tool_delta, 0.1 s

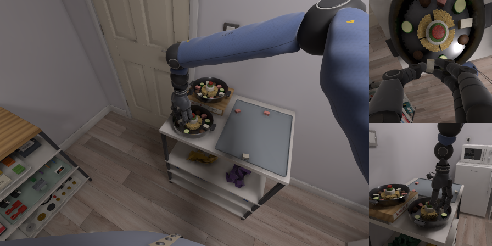R -19 648 605, 0 100 -1, 67 -1 -74, 16, tips 0 -21 177, 15 19 178, -15 17 178. Camera 738, 0 75 67, 100 0 0

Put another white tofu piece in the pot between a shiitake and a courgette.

R496498506501501499485t500503499i500498499m500497499
